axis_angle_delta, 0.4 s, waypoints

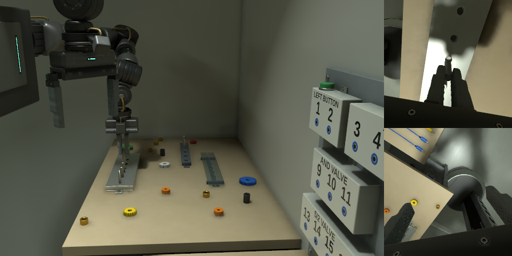R 419 -223 356, 0 0 -100, -59 -80 0, 110. L 338 346 85, 0 0 -100, 99 11 0, 11. Base. Camera 654 -881 517, -5 96 -27, 100 6 0

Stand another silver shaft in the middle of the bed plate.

right position: 0.0 0.0 0.0
left position: 0.2 0.0 -0.7; rotation: -0.94 0.13 0.32 0.1; gripper: 0.0
base: 0.0 0.0 0.0
